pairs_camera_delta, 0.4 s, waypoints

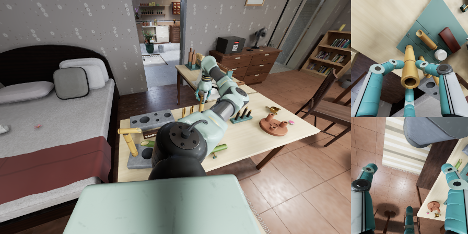R 357 173 89, 0 74 67, -7 -67 74, 142, tips 0 -82 147, 71 41 147, -71 41 147. L 187 -115 810, 0 74 67, -4 67 -74, 28, tips 0 23 145, 18 -10 145, -19 -11 145. Base. Head 86 42. Camera 641, 0 -74 -67

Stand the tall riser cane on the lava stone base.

R: position x=+0 y=+0 z=+0 rotation rx=+0.1 ry=+0.1 rz=+0.0 | L: position x=+0 y=+6 z=+5 rotation rx=+0.0 ry=+0.1 rz=+0.0 grip=-18 thumb thumb_x=+0 thumb_y=-23 thumb_z=-11 index index_x=-27 index_y=+16 index_z=-17 middle middle_x=+27 middle_y=+16 middle_z=-17 | base forward=+0 left=+0 turn_left=+0.0
